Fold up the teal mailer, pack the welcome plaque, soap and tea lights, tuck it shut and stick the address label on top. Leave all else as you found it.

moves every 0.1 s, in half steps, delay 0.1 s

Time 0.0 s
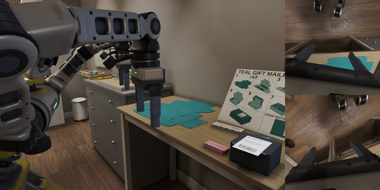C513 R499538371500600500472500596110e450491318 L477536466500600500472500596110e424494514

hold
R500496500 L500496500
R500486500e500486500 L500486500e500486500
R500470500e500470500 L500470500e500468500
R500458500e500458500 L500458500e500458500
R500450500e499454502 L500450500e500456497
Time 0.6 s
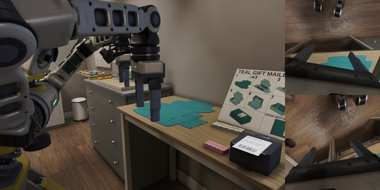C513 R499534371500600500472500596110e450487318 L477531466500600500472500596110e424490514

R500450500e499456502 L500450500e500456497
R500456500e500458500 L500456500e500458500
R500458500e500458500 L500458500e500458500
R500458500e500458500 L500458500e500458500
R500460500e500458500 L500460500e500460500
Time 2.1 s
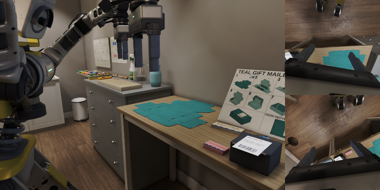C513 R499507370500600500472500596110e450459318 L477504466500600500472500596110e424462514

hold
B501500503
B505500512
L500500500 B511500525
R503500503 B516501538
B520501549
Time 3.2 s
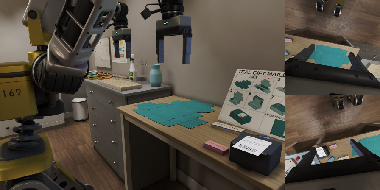C513 R521507406500600500448500585110e487459343 L474504493500600500448500585110e411462526

B532502576
B531503573
B529502569
B526502562
B522501554
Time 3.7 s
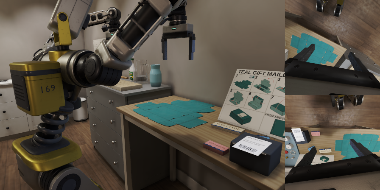C513 R533507450500600500426500568110e518459380 L464504520500600500426500567110e394462534

B518501544
B514500533
R500500497 B509500520
L503500497
R501498496 B505500493
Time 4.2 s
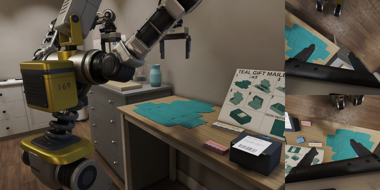C513 R534507475500600500417500556110e530459403 L455504533500600500417500555110e384462536

B513500476
R503502500 B523499460
L505502504 B531499448
B536498439
R501500498 L503500500 B540498432
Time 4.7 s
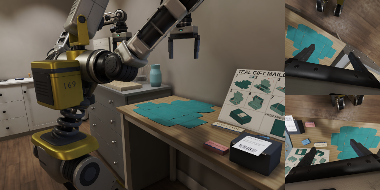C513 R545507468500600500425500566110e531459398 L474504537500600500425500566110e401462547

B540497431
B538497434
B534498442
B527499453
B519499467
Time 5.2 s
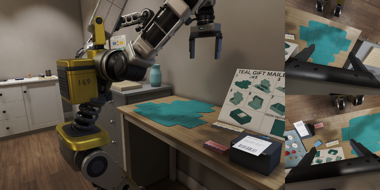C513 R562507453500600500443500582110e532459388 L511504537500600500443500582110e442462565

R497498500 L496498499 B510500482
hold
R497498503 L496498502
hold
hold
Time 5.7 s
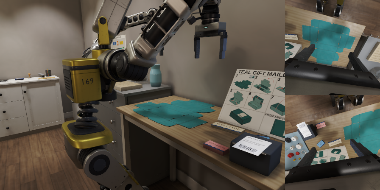C513 R564506450500600500447500585110e532459386 L516504536500600500446500584110e453462568

hold
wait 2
R501500496500502500500
R505500488500504500500
R508502478501508498500
R512504465503512497500e489510472
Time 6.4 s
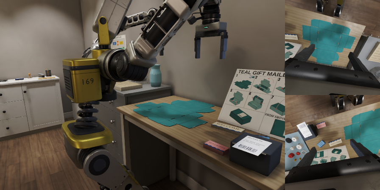C513 R565507449500600500448500585110e532459386 L517504536500600500446500584110e453462568

R512506455504514498500e485514466
R514508446503518500500e483520462
R514514441504522501500e484528457
R512520437504522501500e484536452
R511528435506522502500e483542449
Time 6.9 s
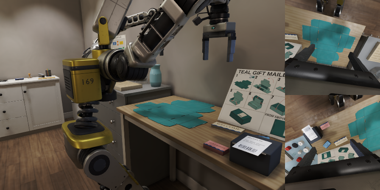C513 R568508438501600503460498591110e528465376 L517504536500600500446500584110e453462568

R508536438507522504500e485550450
R503546444508520507500e488558453
R498554456508518509500e492566457
R495560469508516509500
R493566484508510509500
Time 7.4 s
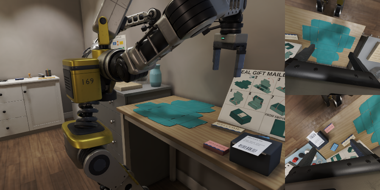C513 R570518422498599510479490597110e524480362 L517504536500600500446500584110e453462568

R490568499509506511500e513578482
R487568515507502511500e522586490
R485566532505496510500e533580505
R485560545503490508500e538572514
R482552555502488507500e540568524
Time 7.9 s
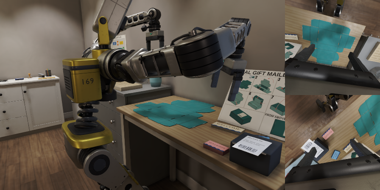C513 R567538423489598519486480597110e529501358 L517504536500600500446500584110e453462568

R481544562500484503500e548564533
R480536567498482499500e547544540 Le498498499
R480526567497480497500e547526543
R479518564497480495500e546520550
R480514560494480492500e543516548
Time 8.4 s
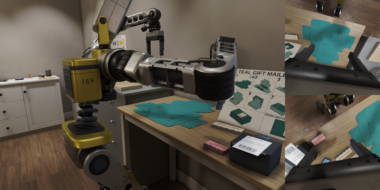C513 R562549440484597516472480594110e541515368 L517504536500600500446500584110e453462567

R482510555493480489500e539506547
R482506548493482489500e535496546
R485504539493484489500e529494540
R490502533493486489500e526492541
R491500529495488490500e521492534
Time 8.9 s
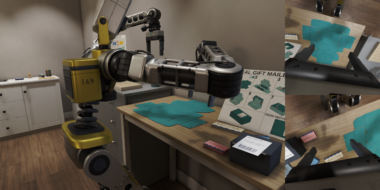C513 R557552454491599507454489588110e551517381 L517504536500600500446500584110e453462567

R492500522497490492500e515490526
R494500513497492492500e510492516
R496500507e505494510
R499498504498498499500
R500500500
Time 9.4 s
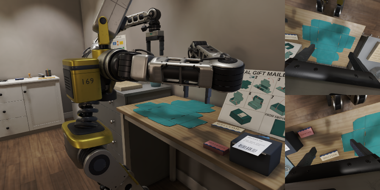C513 R555551459498600503447497585110e555514387 L517504536500600500446500584110e453461568

hold
hold
R497502503500500500495 L497506500500500500496
R485518521 L485540511
R472534539502500501495 L473576522498500499494
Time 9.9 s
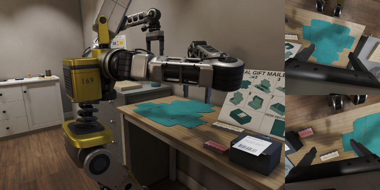C513 R555552459498600503446497584106e556514388 L516504536500600500446500584108e453461568

R467540548 L467592527
R467542548502500501496 L465594525498500499496
R465542547 L466594524e467544532
R464542548501500498495 L468594525497500500496e467542529
R465540547 L468592525e468542528
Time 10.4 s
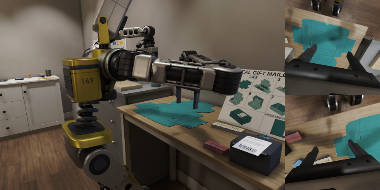C513 R547562471497600503446496584097e559520399 L508528543501600499446501584098e445473578

R465540547502500501495 L465592525498500499496e469544526
R467542548 L465594525e468546525
R467542548502500501496 L466594524498500499496e469546521
R465542547 L468592525e470548519
R467540545 L468592525498500499496e470546516
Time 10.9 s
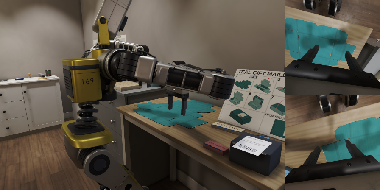C513 R537574484497600504446495584083e561528414 L499554549502600497446503584086e436485585

R473542538 L466592524e467554517
R479544527 L466592524498498499500e467562514
R490542515 L473586519e475556510
R496540505503500500497 L480578514e486550507
R499534502 L489564509500500500500
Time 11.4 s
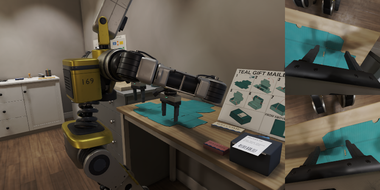C513 R531585493497600504446495584083e559534423 L491579556503600496446505584082e429500589

R500526500 L497552503500500500497
R500520500 L500538500500500500497
R500516500 L500528500
R500510500 L500514500
hold
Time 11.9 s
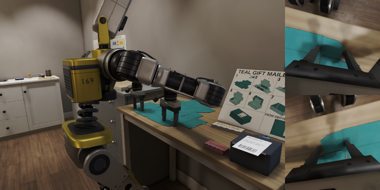C513 R531591493497600505446495584080e558537423 L489591557503600496446505584079e430506589

L500510500
hold
hold
hold
R498506506 L504506495
R494504510 L509504489
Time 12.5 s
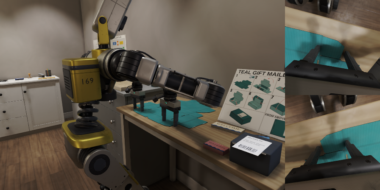C513 R531591493498600504446495584080e558537423 L489591557502600497446503584079e431506589

R491502516 L513502485
R489498519 L513498482
R490488515 L509488487494502498500
R494476510507500504500 L506476490491502495500
R491462513510500506500 L510464488491500492500
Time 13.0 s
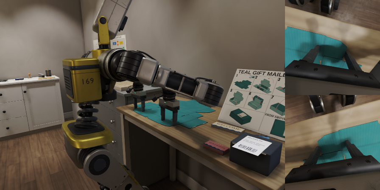C513 R530591495498600503447497585081e558537426 L491591555501600497446504584081e433506589

R487456518512498508500 L514458480491500492500
R482454527516498509500 L519452472487502491500
R477454536519500511461 L523454464482502487462
R472466542524500515500 L527468460475502484500
R470486548528498519460 L533488449470502480460
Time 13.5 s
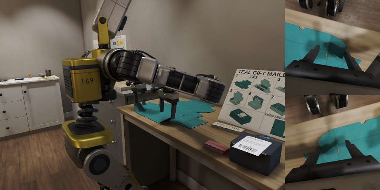C513 R528579498494599511447488584078e559533426 L492579552506599491446511583068e428503589

R464526554527498521476 L536526446470502482476
R467548551524500518483 L532548451472502487500e517524502
R474562543517500514500 L525562461479500490500
R475542542518500510500 L528542458484500489500
R480536530512500505500 L519536469489500491500
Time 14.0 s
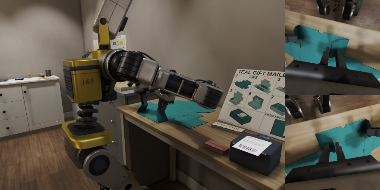C513 R520581510480593530450464579021e557540426 L501581540518593469449536579020e430506589

R486538520507500504500 L511536481494500495500
R495526509 L505524491
R500502500500500500500 L500502500
R510466482494500498500 L489466516503500503500
R526428464491500495506 L479428537509500505507
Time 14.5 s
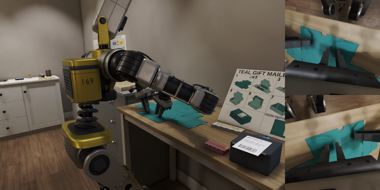C513 R517587514478591536452458577020e554545427 L503587536522591465451542577020e434510589

R544414458487500491500 L483414557515500507500
R561426466484500489518 L495428570516500511524e479462497
R587456482481500489500 L519456585518500513500e510466498
R605484498479500487513 L540484595520500514513
R610506513479500487500 L558506595520502514500
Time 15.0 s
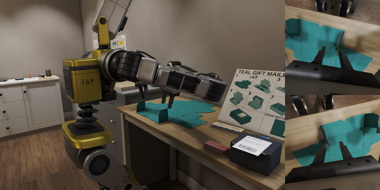C513 R531570506485596524449472581044e560532425 L502570551516596477448528581044e428501589

R605520525482498490511 L568520587516500511511
R602530535487500491500 L575530578513500509500
R598536542491500492510 L579536571513500506510e588506483
R594540544491500492500 L579540568512500505500
R585544542492500493500 L573542562509500505500
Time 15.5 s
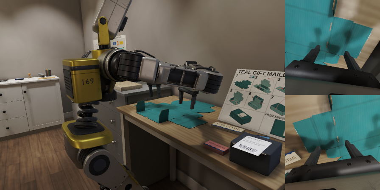C513 R557574512493599510447488584079e560527436 L518575572506599489447512584078e448501587

R561550531495500493500 L552552544507500504500
R534558516 L530558523
R513552506500500497500 L511550509
R505538504500500497503 L503538503501500498503
R499520502 L502520501
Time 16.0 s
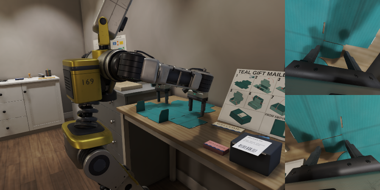C513 R573589519497600505446494584078e556529447 L532589584502600495446505584078e463509582

R500508500
L500504500
hold
hold
hold
R496500507 L504504495
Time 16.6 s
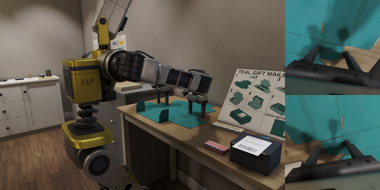C513 R573591520497600504446495584081e555530448 L532591584502600496446505584081e463510582

R494500513 L509504489
R491500516 L513504485
R493498515 L513502482
R495490509502500501500 L509492487497502497500
R495476506505500504500 L508478488494502495497
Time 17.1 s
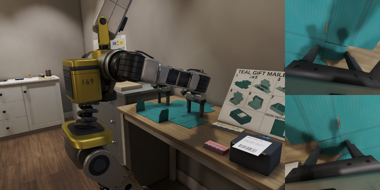C513 R572591522498600504447495584082e554530450 L533591583502600497446503584082e465510581

R491464511509500505497 L510464485490502494500
R487458518510500506500 L513456479488502492500
R481454528513498509500 L516454472487500491500
R474456536519498511462 L521454463484500489462
R472468542524498515500 L526468457478502486500
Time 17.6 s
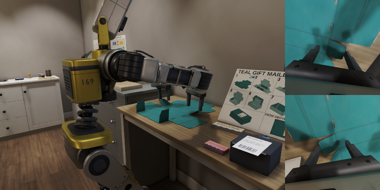C513 R571582524495599509447490584080e556527449 L535582581506599491446510584080e462507582

R462498557528496519469 L536496439469504484469
R468530549524498518500 L531530448470502485500e502528501
R469546545520500517500 L528550452476500488500e504534498
R473560540515500513500 L524564460481500492500e510544495
R474546543515500510500 L528546458482500490500e514538493
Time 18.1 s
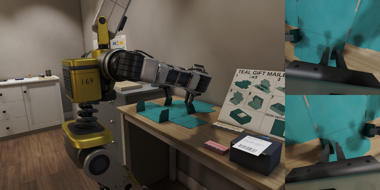C513 R564578534483594528449467580021e555529450 L541578570517595473449532580021e462509582

R480536530513500506500 L519536469491500492500
R487538521507500504500 L513538479495500496500
R495526509 L506524490497500497500
R500504500 L500502500
R509468484496500499500 L490470515503500503500
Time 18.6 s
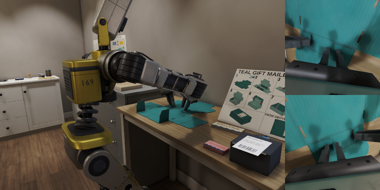C513 R560587541478591536451458577021e552536453 L546587563523591465451542577021e465516581

R519432466491500495506 L477432533508500507503
R512416458488500490500 L467416538511494509500
R494428461486500485525 L462428528509486511507
R455460472486502480500 L462458510507476511500
R422492483484502476520 L463484494505470512508
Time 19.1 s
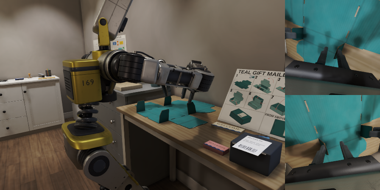C513 R560571533486595527449470580048e557528447 L539571570518594473443533575031e459507584

R410512488484502473500 L465496486502466513500e479472506
R414520490482502474514 L465500486502464513508e480472504
R431540488484502481500 L465500483502464513500e480480504
R452560488488502487509 L463500484502464513508
R469568490489502491500e481534516 L465498483502464513500
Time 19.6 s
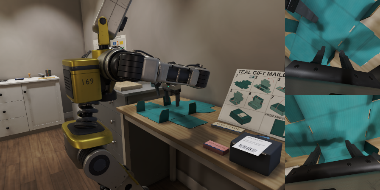C513 R540576530507599514446492584082e555526452 L530570566515597481421524556047e452500586

R478566492491500495500 L463500484502464513508
R488554495494500498500 L463500484502466513500
R498540499 L463500484501466514507
R500530500 L465498483502464513500
R500528500 L463498482502464513508
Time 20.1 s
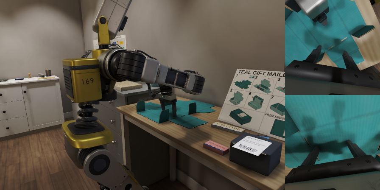C513 R535591528512599508447500585090e551533455 L519570562509599487403511524070e447496586

R500530500 L463500484502464513500
L465502486502464513508
L465502486501466514500
L466500484501466514508
L466500484502464513500e494486498
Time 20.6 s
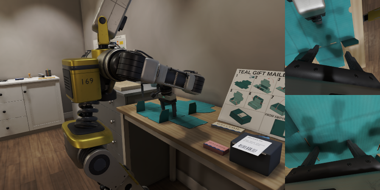C513 R535591528512599508447500585090e551533455 L508569557501600492400500491094e444493586

L465500486502464513507e495484496
L465498486502464513500
L463500484502464513508
R500530500 L465500483502466513500
L468500485502468513500
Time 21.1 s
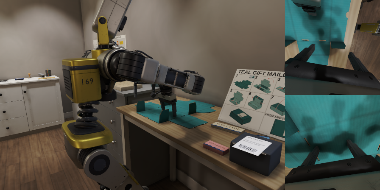C513 R535591528512599508447500585090e551533456 L498569552492599493410490458109e442490586

L481500492501480508500
hold
hold
hold
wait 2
L503502505
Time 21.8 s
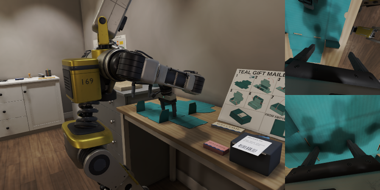C513 R535591528512599508447500585090e551533456 L495569550488599493416486447109e441490586

hold
hold
hold
L502536501
L502572501
L503586503e520550507
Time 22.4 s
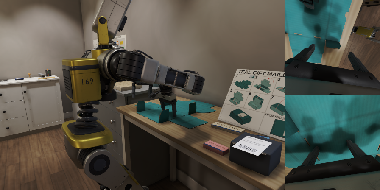C513 R535591528512599508447500585090e551533456 L495571550488599493416486447109e442491586

L505576504e516548506
L515538510
L527498515
L531474519
L530466520500500500492
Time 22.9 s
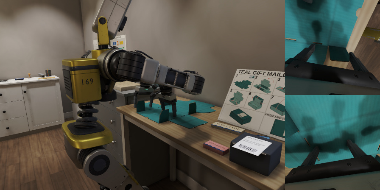C513 R535591528512599508447500585090e551533456 L498585552488599493416486447109e447499587

L536464526
L549468532501500496483
L552478534
L557494538503498497500
L552508537
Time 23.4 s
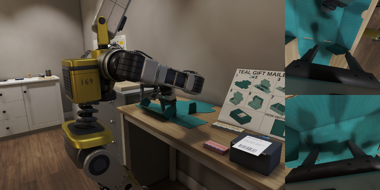C513 R535591528512599508447500585090e551533456 L506575557487599492416485448087e450496585

L551516533503500497500
L539526528
R498528499 L527532521e522508493
R488510492 L514526512
R478490486499500502503
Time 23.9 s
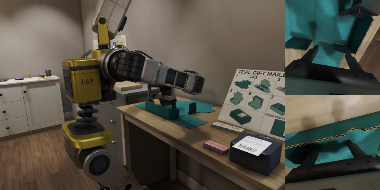C513 R535591528512599508447500585090e551533456 L517577564487599492416484447088e458498583

R470468482
R476448488501500498505
R478444492
R481442494501500498506
R483440496503500497500
